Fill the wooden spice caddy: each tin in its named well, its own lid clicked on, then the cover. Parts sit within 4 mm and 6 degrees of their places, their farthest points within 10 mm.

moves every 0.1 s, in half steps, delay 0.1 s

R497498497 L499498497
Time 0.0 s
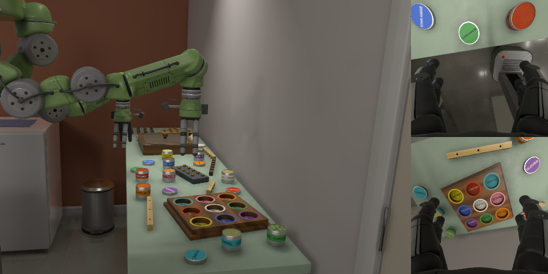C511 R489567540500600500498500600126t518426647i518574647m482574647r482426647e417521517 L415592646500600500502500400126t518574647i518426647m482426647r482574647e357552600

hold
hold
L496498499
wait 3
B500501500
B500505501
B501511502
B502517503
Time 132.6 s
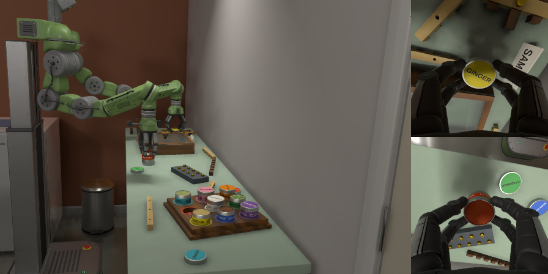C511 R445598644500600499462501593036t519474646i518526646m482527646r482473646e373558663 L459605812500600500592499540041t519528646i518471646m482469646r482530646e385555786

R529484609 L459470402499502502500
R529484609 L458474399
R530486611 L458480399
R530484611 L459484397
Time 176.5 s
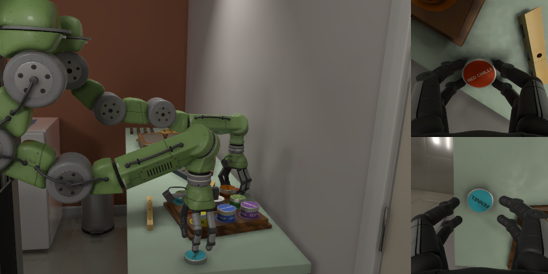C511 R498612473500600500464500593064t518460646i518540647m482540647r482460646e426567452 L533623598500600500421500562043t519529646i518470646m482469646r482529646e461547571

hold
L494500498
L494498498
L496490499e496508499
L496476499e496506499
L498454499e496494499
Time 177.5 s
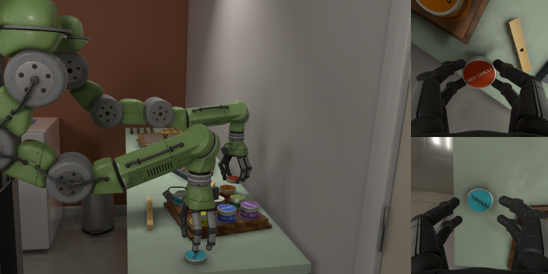C511 R498612473500600499464501593064t518460646i518540647m482540647r482460646e426567452 L530607594500600500424500564043t519529647i518470646m482469646r482529646e456547568

L439468405499522502500
L437488399499524502500
L435498398499524502500
L437500399499522502500
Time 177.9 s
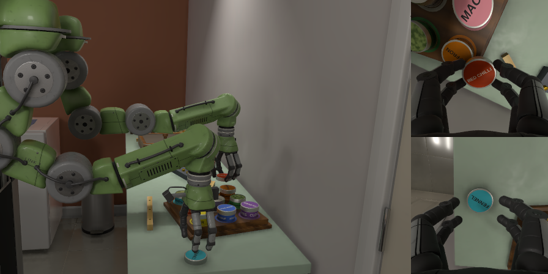C511 R498612473500600500464500593064t518460646i518540647m482540647r482460646e426567452 L518603574501600501435500576043t519529647i518470646m482469646r482529646e443553556

L437502399497522503500
L438500397497522503500
L436500396499524502500
L435500398499524502500e444520466
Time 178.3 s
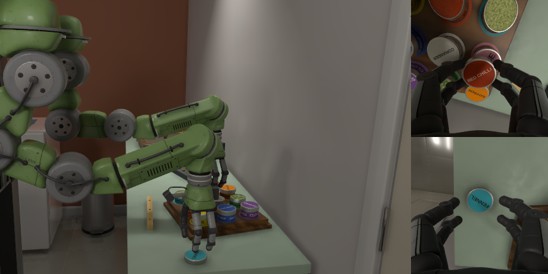C511 R498612473500600500464500593064t518460646i518540647m482540647r482460646e426567452 L505603554501600501448500585043t519529647i518470646m482469646r482529646e429556547

L435502398499522502500
L444504409499520504500
L456504430497516503500
L472506459497510501500
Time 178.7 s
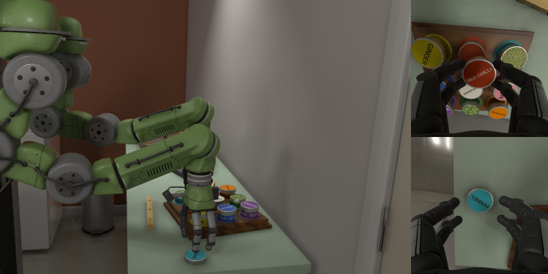C511 R498612473500600500464500593064t518460646i518540647m482540647r482460646e426567452 L494603536500600501460500592043t519529647i518470646m482469646r482529646e419558542

L487504481
L495502496499502502500
hold
hold
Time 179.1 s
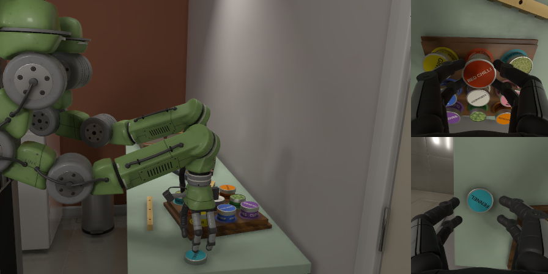C511 R498612473500600500464500593064t518460646i518540647m482540647r482460646e426567452 L493604533499600500463500593043t519529647i518470646m482469646r482529646e418558542

R496528501t500505500i500495500m500495500r500505500 L500512500
R496554501 L500524500
R496558501t500505500i500495500m500495500r500505500e492518497 L497526501
R500540500t500505500i500495500m500495500r500505500 L498520499
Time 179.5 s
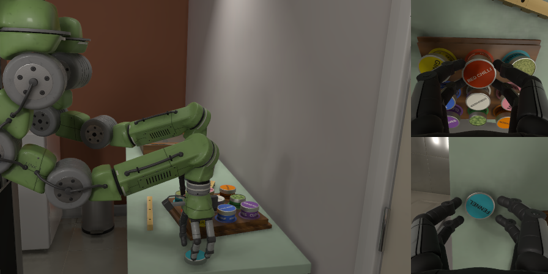C511 R498621473500600499464501593055t518465646i518536647m482535647r482464646e425571452 L493608533499600500463500593043t519529647i518470646m482469646r482529646e418560542

R498522499t500505500i500495500m500495500r500505500 L497516501
R498506499t500505500i500495500m500495500r500505500 L498512499
R496502499500500500500t500505500i500495500m500495500r500505500 L498506499
Rt500499500i500495500m500499500r500505500
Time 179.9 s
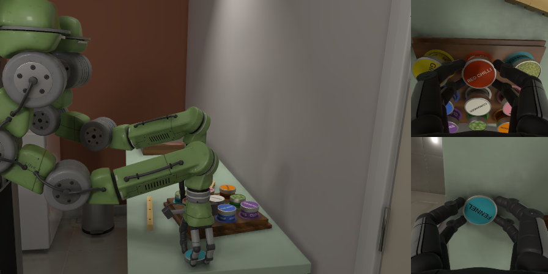C511 R498623473500600500464500593046t518470647i518532647m482532647r482470646e425571451 L493610533500600500463500593043t519529647i518470646m482469646r482529646e418561542

Rt500502500i500497500m500497500r500503500
Rt500506498i500492498m500491498r500507498
Rt500510498i500486497m500486497r500512497
Rt500510498i500486497m500485497r500513497
Rt500509498 Lt499493498i501510498m501510498r501491498
Lt500498500i500503500m500503500r500497500
Ri500486497 Lt500501500i500499500m500499500r500501500
Lt500501500i500499500m500499500r500501500
Lt500502500i500498500m500498500r500502500
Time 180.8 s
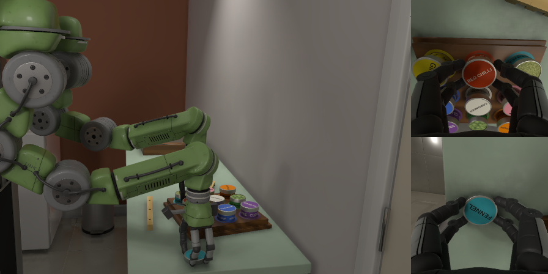C511 R498623473500600500464500593044t518471646i518531646m482531646r482471646e425572451 L493610533499600500463500593046t519530647i518468646m482468646r482531646e418561542

Lt500502500i500498500m500498500r500502500
Lt500506500i500495500m500494500r500505500
Lt500509500i500492500m500492500r500508500
Lt499507500i500494500m500494500
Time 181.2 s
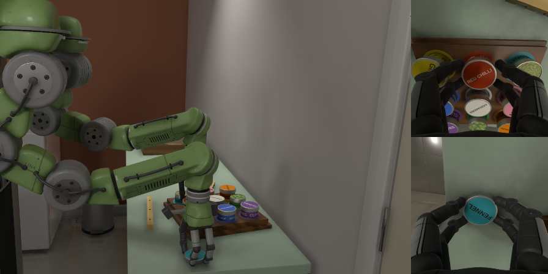C511 R498623473500600500464500593044t518471646i518531646m482531646r482471646e424572451 L493611533499600500463500593054t519535647i518465646m482464646r482534646e418562542

hold
hold
Re500498500 L498498499e502510501
L498494499e502510501
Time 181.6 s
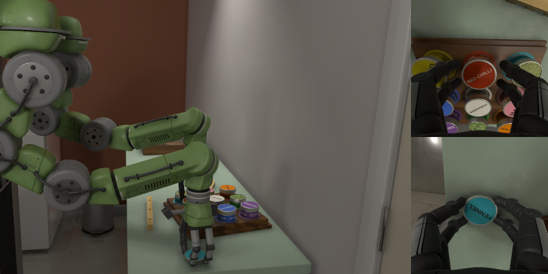C511 R498623473500600500464500593044t518471646i518531646m482531646r482471646e424571451 L493611533499600500463500593063t518540647i518461646m482460646r482540646e418562542

L498478499e504502499
L498462506502500501500e506490500
L486462535515500505500e504486501
L475476561526500511500e499490502
